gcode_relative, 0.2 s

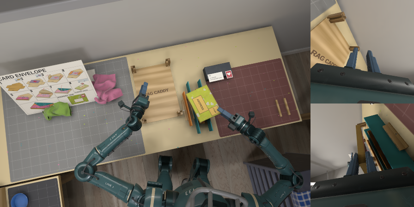R 508 -71 953, 51 82 -25, -14 -21 -97, 19. L 578 326 977, 94 -9 -32, 26 -38 89, 25. Base. Camera 314 236 2092, 16 2 -99, 13 -99 0

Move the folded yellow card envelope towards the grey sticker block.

T1 G91 G1 X0.0 Y0.0 Z0.0 A0.0 B0.0 C0.0 S17.0
M100 (base) 12.9 -34.1 -1.9
